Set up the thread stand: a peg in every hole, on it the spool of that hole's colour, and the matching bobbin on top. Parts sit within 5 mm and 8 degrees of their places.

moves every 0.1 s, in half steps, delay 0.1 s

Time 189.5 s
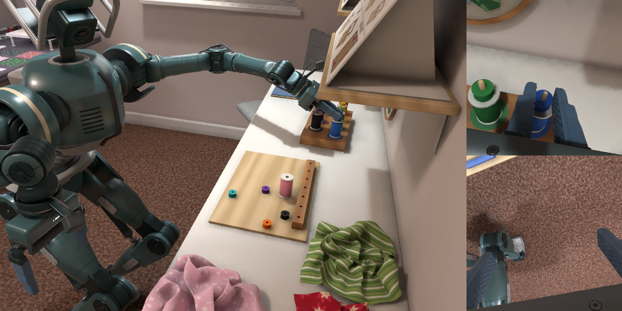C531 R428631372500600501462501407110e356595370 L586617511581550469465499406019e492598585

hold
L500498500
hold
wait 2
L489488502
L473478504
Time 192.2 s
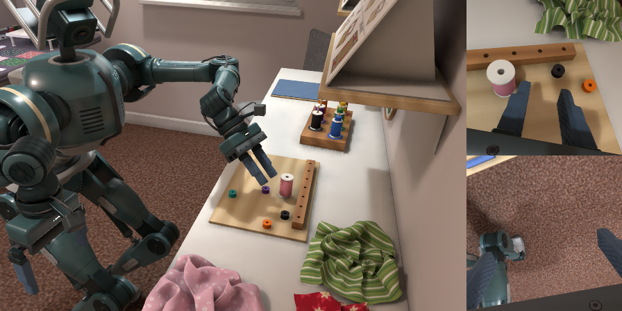C531 R428632372499600501462501407110e356595370 L524625432558569456439500421031e498593532

L479518430503506503500
L498514457
L505508480
hold
hold
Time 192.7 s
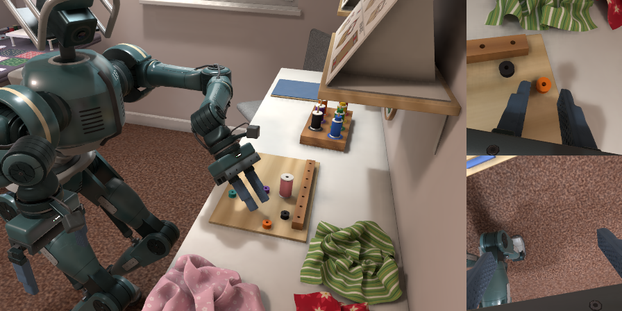C531 R428631372499600501462501407110e356595370 L520629416554571455436500424031e493595516

L502500501
L503502499
L508512494
L515524488
L520534484
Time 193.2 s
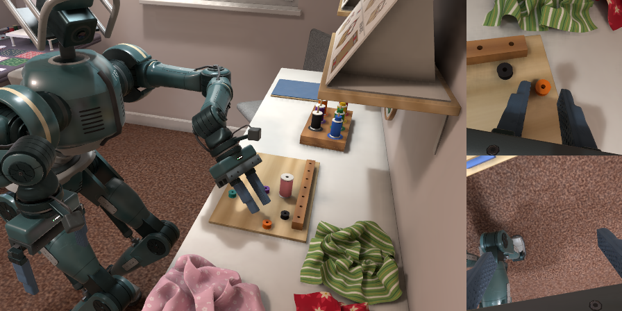C531 R428631372500600501462501407110e356595370 L521630415554571454435500424031e493595516

L521536482
L518528485
L511518491
L506510496
L503504497
